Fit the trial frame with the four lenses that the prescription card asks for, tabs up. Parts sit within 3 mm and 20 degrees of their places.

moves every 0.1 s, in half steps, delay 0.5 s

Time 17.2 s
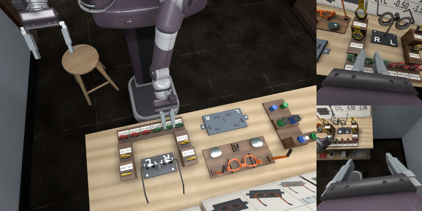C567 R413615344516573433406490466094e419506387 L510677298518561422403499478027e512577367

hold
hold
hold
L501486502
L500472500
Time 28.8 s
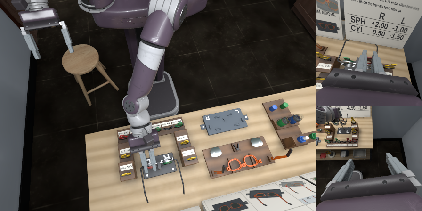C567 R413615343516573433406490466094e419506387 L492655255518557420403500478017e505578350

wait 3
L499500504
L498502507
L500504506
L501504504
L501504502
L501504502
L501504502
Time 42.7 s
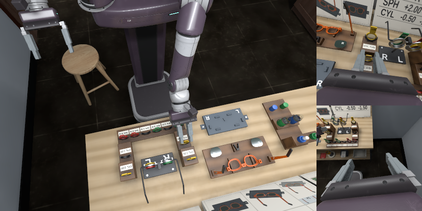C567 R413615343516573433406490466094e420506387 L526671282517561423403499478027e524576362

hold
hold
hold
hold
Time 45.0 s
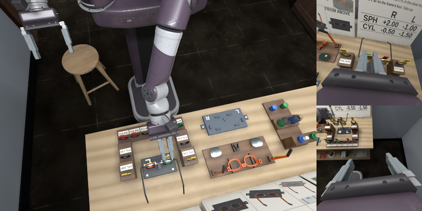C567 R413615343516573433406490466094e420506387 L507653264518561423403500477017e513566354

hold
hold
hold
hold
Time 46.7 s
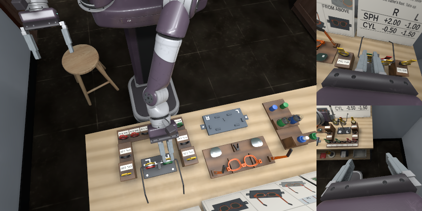C567 R413615343516573433406490466094e420506387 L507657263518560422403500478017e513572353

L501506502
L503502501
hold
hold
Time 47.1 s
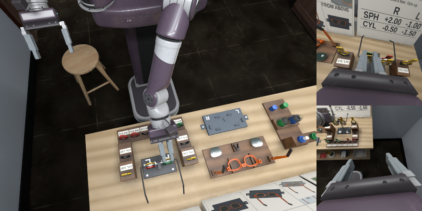C567 R414615344516573433406490466094e420506387 L507659263518560422403500478017e513573353

L501498502500500500510
hold
hold
hold
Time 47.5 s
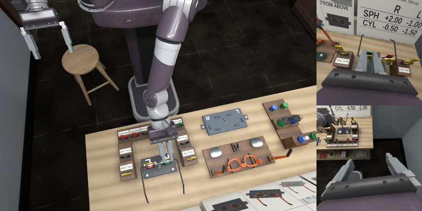C567 R413615343516573433406490466094e420506387 L507660263518560422403500478017e513575353

L502496506
L501488515
L497476524500500500506
L494466533
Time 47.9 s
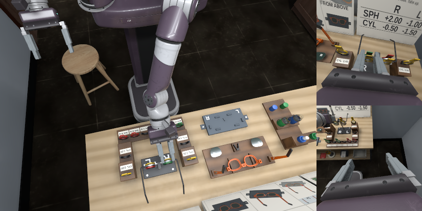C567 R414615343516573433406490466094e420506387 L507660263518560422403500478027e513574353

L493460542500500500527
L491452556
L488448567500500500520
L488448567
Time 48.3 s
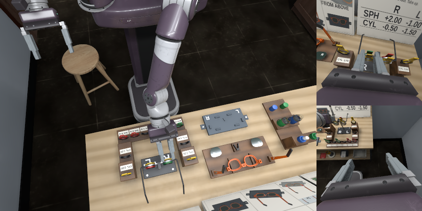C567 R414615343516573433406490466094e420506387 L507659265518560422403500478031e513573354

L490454560500500500510
L493466544
L496476533502498499504
L497484522
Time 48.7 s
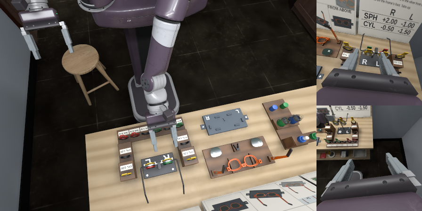C567 R413615343516573433406490466094e420506387 L505650275518560422402500478075e512563359

L499488515
L501494508500500500500
hold
hold
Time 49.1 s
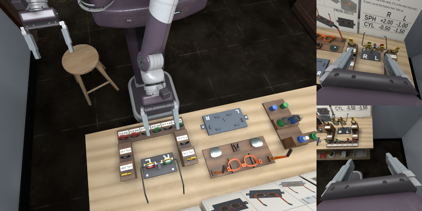C567 R413615344516573433406490466094e420506387 L502642286517560422402500478094e512552368

hold
hold
hold
hold
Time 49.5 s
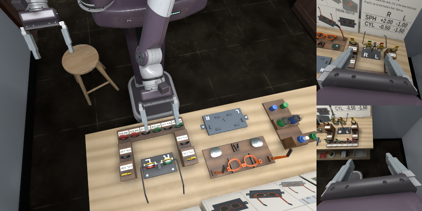C567 R413615344516573433406490466094e420506387 L502640288518560422402500478094e511549370

hold
hold
hold
hold
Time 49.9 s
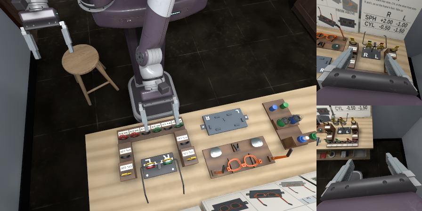C567 R413615344516573433406490466094e420506387 L502640288518560422402500478094e511549370

hold
hold
hold
hold
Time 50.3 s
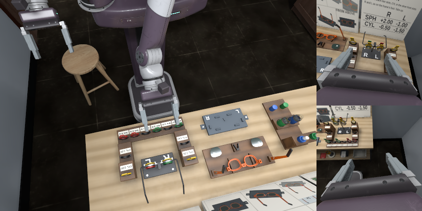C567 R413615344516573433406490466094e420506387 L502640288518560422402500478094e511549370

done
